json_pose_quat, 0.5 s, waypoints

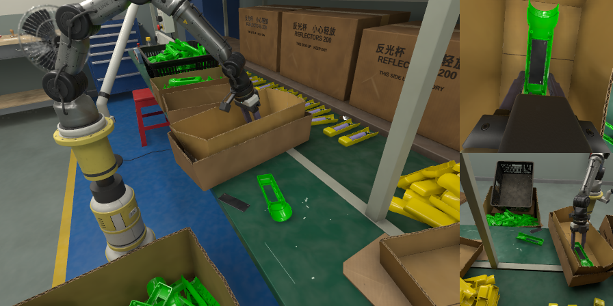R 498 239 68, 18 28 -94, 85 -53 0, 42. Camera 722 -526 481, -33 78 -54, 93 36 -6
{"arm": {"position": [0.498, 0.239, 0.068], "rotation": [0.082, -0.862, -0.477, -0.149], "gripper": 0.042}}

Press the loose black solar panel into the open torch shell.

{"arm": {"position": [0.497, 0.239, 0.079], "rotation": [0.081, -0.865, -0.473, -0.149], "gripper": 0.054}}
